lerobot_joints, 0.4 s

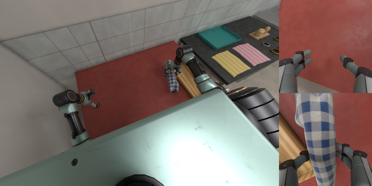R joints 9 40 91 42 -97 -67, 470 -451 113, 5 4 -100, 38 92 5, 55, tips 0 -41 146, 12 31 147, -12 31 147. L joints 1 -1 115 16 -97 12, 475 162 127, 30 -29 -91, -95 -17 -26, 74, tips 0 46 146, 12 -45 147, -12 -45 147. Torso joints 821. Base. Camera 112 -25 743, 42 -17 -89, -38 -93 0
{"right_j1.pos": 9.5, "right_j2.pos": 40.0, "right_j3.pos": 91.4, "right_j4.pos": 42.2, "right_j5.pos": -97.2, "right_j6.pos": -66.5, "right_grip.pos": 43, "right_thumb_x.pos": 0.0, "right_thumb_y.pos": -41.3, "right_thumb_z.pos": 145.6, "right_index_x.pos": 11.5, "right_index_y.pos": 30.5, "right_index_z.pos": 146.6, "right_middle_x.pos": -11.5, "right_middle_y.pos": 30.6, "right_middle_z.pos": 146.7, "left_j1.pos": 0.9, "left_j2.pos": -1.4, "left_j3.pos": 114.8, "left_j4.pos": 15.9, "left_j5.pos": -97.2, "left_j6.pos": 11.7, "left_grip.pos": 59, "left_thumb_x.pos": 0.0, "left_thumb_y.pos": 46.3, "left_thumb_z.pos": 145.6, "left_index_x.pos": 11.5, "left_index_y.pos": -44.9, "left_index_z.pos": 146.8, "left_middle_x.pos": -11.5, "left_middle_y.pos": -44.9, "left_middle_z.pos": 146.9, "t1.pos": 821.4, "forward.pos": 0.0, "left.pos": 0.0, "turn_left.pos": 0.0}

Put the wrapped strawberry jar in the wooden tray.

{"right_j1.pos": -3.8, "right_j2.pos": 58.3, "right_j3.pos": 92.3, "right_j4.pos": 58.3, "right_j5.pos": -87.1, "right_j6.pos": -87.8, "right_grip.pos": 32, "right_thumb_x.pos": 0.0, "right_thumb_y.pos": -8.9, "right_thumb_z.pos": 137.1, "right_index_x.pos": 11.5, "right_index_y.pos": 5.1, "right_index_z.pos": 138.5, "right_middle_x.pos": -11.5, "right_middle_y.pos": 5.0, "right_middle_z.pos": 138.5, "left_j1.pos": 1.0, "left_j2.pos": -1.3, "left_j3.pos": 114.7, "left_j4.pos": 16.0, "left_j5.pos": -97.1, "left_j6.pos": 11.8, "left_grip.pos": 59, "left_thumb_x.pos": 0.0, "left_thumb_y.pos": 46.5, "left_thumb_z.pos": 145.6, "left_index_x.pos": 11.5, "left_index_y.pos": -45.2, "left_index_z.pos": 146.8, "left_middle_x.pos": -11.5, "left_middle_y.pos": -45.2, "left_middle_z.pos": 147.0, "t1.pos": 821.4, "forward.pos": 0.1, "left.pos": 0.0, "turn_left.pos": 0.0}
